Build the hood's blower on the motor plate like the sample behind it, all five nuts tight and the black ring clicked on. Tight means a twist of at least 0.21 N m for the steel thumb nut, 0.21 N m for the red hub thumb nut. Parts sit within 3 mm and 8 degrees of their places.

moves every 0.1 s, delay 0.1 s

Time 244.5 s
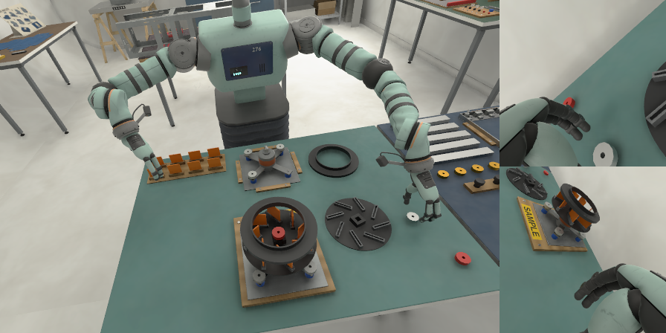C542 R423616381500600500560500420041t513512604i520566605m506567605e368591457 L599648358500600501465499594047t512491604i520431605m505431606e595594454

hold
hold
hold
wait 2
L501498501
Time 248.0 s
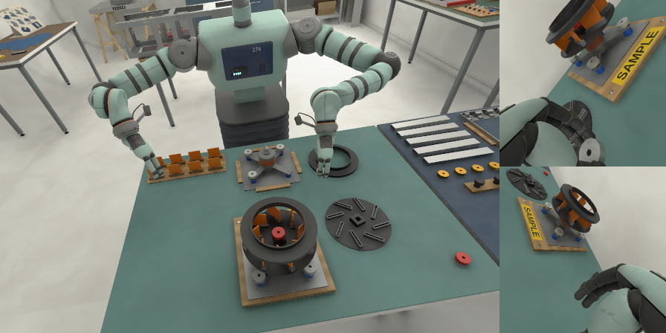C542 R423616381500600500560500420041t513512604i520566605m506567605e368591457 L540639395500600500506500600022t513481604i520447605m505446606e603592461

L455499531500510500500
L467505523501507501500
L481509514501504501500
L492507507
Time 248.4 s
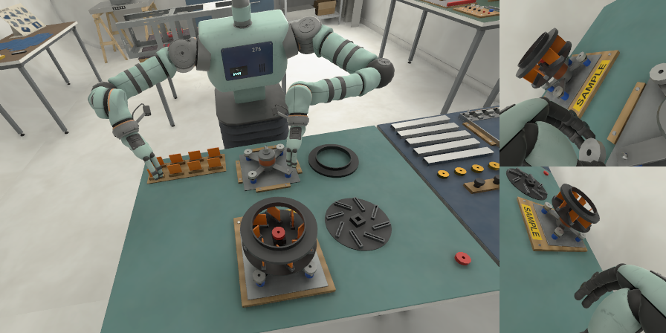C542 R423616381500600500560500420041t513512604i520566605m506567605e368591457 L521639406500600500519500598022t513481604i520447605m505446606e597595455

L498503503500501500500
hold
L501499501
hold
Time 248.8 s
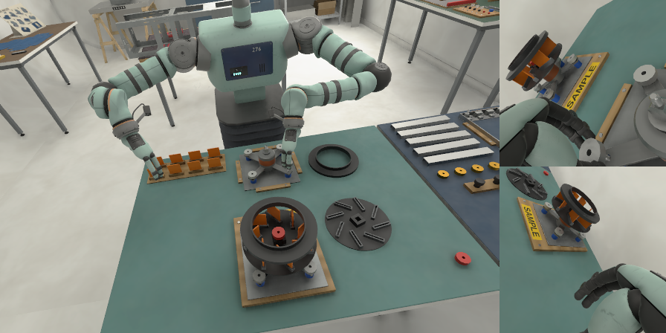C542 R423616381500600500560500420041t513512604i520566605m506567605e368591457 L519642408500600500521500598022t513481604i520447605m505446606e595597455

hold
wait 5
L501505501
L500511501
L499511500
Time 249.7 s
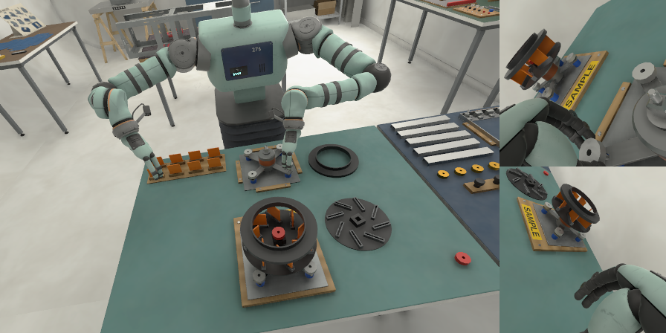C542 R423616381500600500560500420041t513512604i520566605m506567605e368591457 L519644408500600500521500598022t513481604i520447605m505446606e595598455

L500509501
L501505501
hold
hold
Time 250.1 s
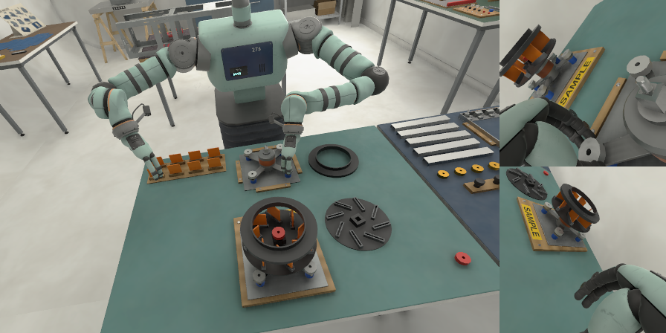C542 R423616381500600500560500420041t513512604i520566605m506567605e368591457 L519647408500600500521500598022t513481604i520447605m505446605e595601455

Le501487496
Le500464488
L500499502e496450484
Le490447484
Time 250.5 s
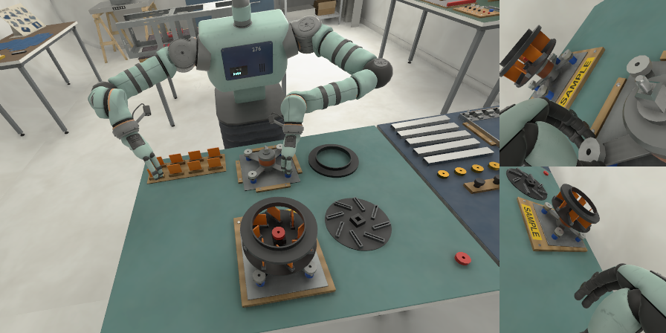C542 R423616381500600500560500420041t513512604i520566605m506567605e368591457 L518647408500600500521500598022t513481604i520447605m505446605e595594453

L501499501e486447486
Le481449488
Le474451489
Le470453491
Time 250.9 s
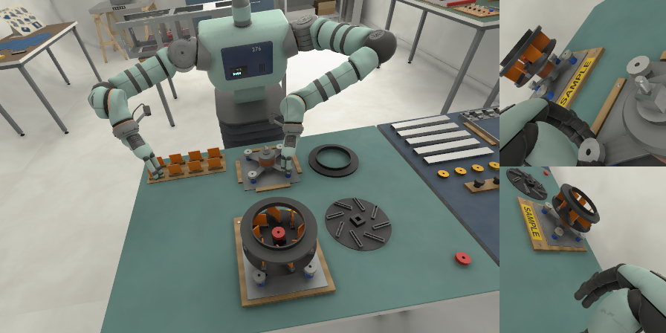C542 R423616381500600500560500420041t513512604i520566605m506567605e368591457 L518647408500600500521500598022t513481604i520447605m505446605e589571447

Li500505498e464456493
L501499501500500500500e462458496
Re501498500 Le457463498
Le453469499
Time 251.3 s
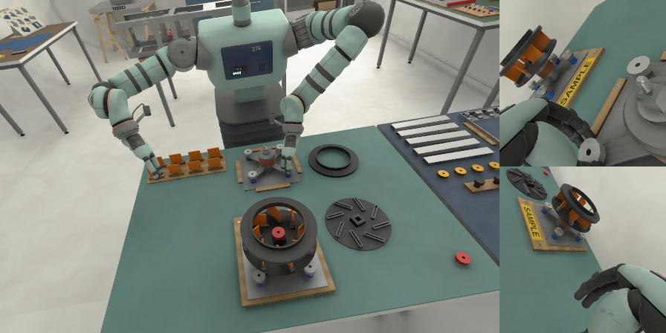C542 R423615381500600500560500420041t513512604i520566605m506567605e368591457 L518647408500600500521501598022t513481604i521447605m505446605e575551444

Le453472502
Le453478504
L501499501500502500500e460484505
L501499502500508500500e488495502
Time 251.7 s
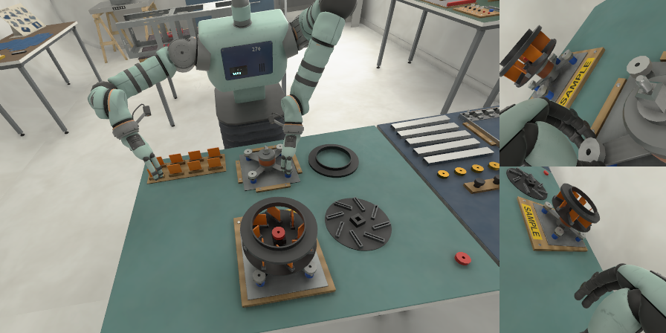C542 R423616381500600500560500420041t513512604i520566605m506567605e368591457 L518647408500600500522500598021t513481604i521447605m505446605e555538444

L501499502500518500500
L500499502500533500500
L499499502500545500500
L499499502500551501500
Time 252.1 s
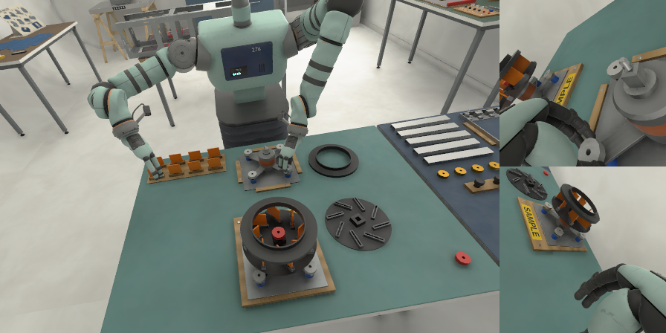C542 R423616381500600500560500420041t513512604i520566605m506567605e368591457 L518647408500600500556500583021t513481604i521447605m505446605e560538445

L499499502500552501500
L501499501500551500500t500487497i499502500m500506498
L502499501500551500500
L501499501500551501500
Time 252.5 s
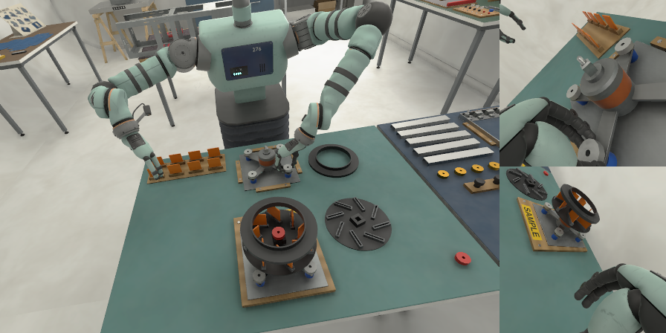C542 R423615381500600500560500420041t513512604i520566605m506567605e368591457 L518647409501600500598499520021t513481604i521447605m505446606e581552446

L501500501500551501500
L500500501500551501500i499505499m500507498
L500499501500551501500
L500499502500551501500
